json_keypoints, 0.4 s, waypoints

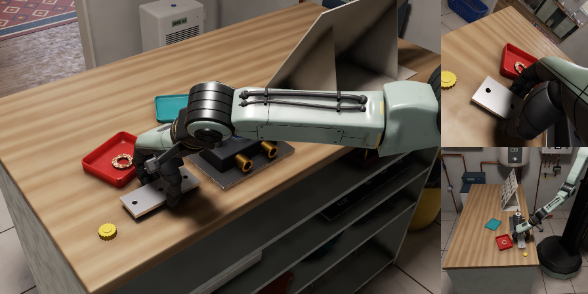R 659 225 26, 1 -1 -100, 96 -26 1, 51, tips 20 22 149, 30 91 150, 8 92 150, -13 49 72. Camera 208 685 628, 45 -64 -62, -81 -58 2
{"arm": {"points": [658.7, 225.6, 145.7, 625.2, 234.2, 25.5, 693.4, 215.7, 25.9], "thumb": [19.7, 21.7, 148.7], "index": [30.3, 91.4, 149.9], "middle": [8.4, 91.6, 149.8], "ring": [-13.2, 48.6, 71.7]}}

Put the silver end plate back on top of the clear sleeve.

{"arm": {"points": [658.2, 222.7, 171.4, 631.4, 230.5, 51.4, 685.7, 215.4, 51.5], "thumb": [20.8, 40.8, 145.5], "index": [29.4, 82.1, 148.7], "middle": [8.2, 81.2, 147.5], "ring": [-13.2, 50.2, 67.8]}}
